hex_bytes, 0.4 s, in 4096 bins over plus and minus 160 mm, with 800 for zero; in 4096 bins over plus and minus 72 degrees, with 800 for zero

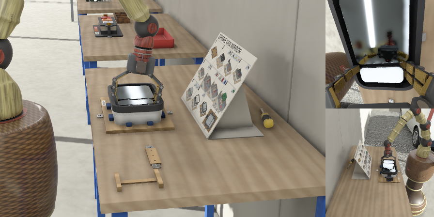R -95 600 1726, -15 98 -11, 98 16 7, 132. Base. Camera 658, 0 33 94, 100 -1 0

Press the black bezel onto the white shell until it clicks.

7F77F372A80080080002D800800800
